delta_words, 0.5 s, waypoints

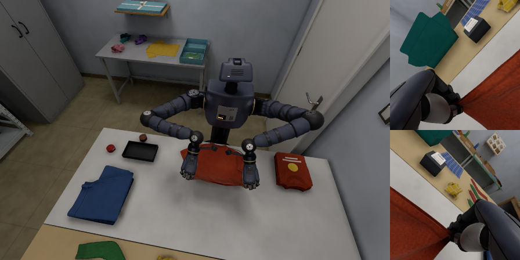R -11 910 412, -14 98 -12, -16 -14 -98, 0, tips 14 45 124, 23 53 126, 4 45 123, -13 47 121, -28 49 109. L 288 909 362, 22 96 -17, 17 14 98, 0, tips 15 -40 125, 21 -51 126, 3 -47 125, -12 -47 122, -28 -49 109. Base. Camera 1908, 1 78 63, 100 -2 0

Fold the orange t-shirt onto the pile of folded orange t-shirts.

R left 7 down 41 near 39 tipaway 1 tipright 1t505532482i496477489m501495497r500500500l500500500 L left 7 down 41 near 40 tipaway 1t505465482i498521490m502508495r500500500l500500500 B500500500
